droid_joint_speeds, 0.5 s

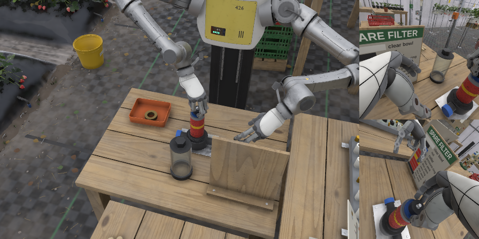R joints 115 51 -115 110 -99 26 -132, 549 -27 213, 0 0 -100, 71 70 0, 39, tips 14 23 134, 26 78 136, 6 78 135, -11 44 72. L joints 43 69 -45 122 75 -41 58, 603 170 202, -16 -62 -76, -97 25 0, 85, tips 10 0 134, 25 -101 136, 7 -101 135, -11 -44 71. Torso joints 718. Base. Camera 1483 216 1186, -65 -22 -73, -30 95 -2

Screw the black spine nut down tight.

[0.01, 0.00, -0.01, 0.00, 0.00, -0.01, -0.01, 0.70, 0.002, 0.011, 0.000, 0.000, -0.012, 0.000, 0.000, -0.010, 0.000, 0.000, 0.000, 0.000, 0.00, 0.00, 0.00, 0.00, 0.00, 0.00, 0.00, 0.18, 0.000, 0.000, 0.000, 0.000, 0.000, 0.000, 0.000, 0.000, 0.000, 0.000, 0.000, 0.000, 0.000, 0.000, 0.000, 0.000]
